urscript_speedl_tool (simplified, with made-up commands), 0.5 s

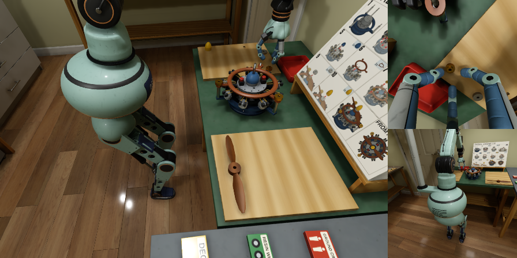R 288 475 805, -1 100 0, -29 0 96, 38, tips 0 -27 147, 23 13 147, -23 13 146. Base. Camera 1342, -3 74 67, 100 4 0

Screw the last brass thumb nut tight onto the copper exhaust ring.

speedl(in_tool([-0.002, -0.006, 0.013, 0.00, 0.00, 0.00]), a=5)
rq_move(187)
set_thumb([0.000, 0.000, 0.000])
set_index([0.000, 0.000, 0.000])
set_middle([0.000, 0.000, 0.000])
set_base([0.000, 0.000, 0.000])
